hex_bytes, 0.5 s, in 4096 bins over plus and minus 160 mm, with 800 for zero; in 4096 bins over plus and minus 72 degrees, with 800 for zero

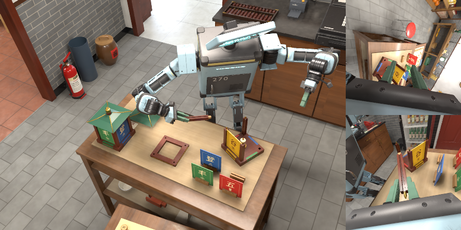R -47 1368 1287, 84 53 3, 4 0 -100, 19. L 552 1264 1237, -39 71 -59, -39 -71 -59, 40. Base. Camera 1609, -6 72 69, 100 9 0

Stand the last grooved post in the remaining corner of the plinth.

800800800800800800FFF800800800800800800A3685B8F9850
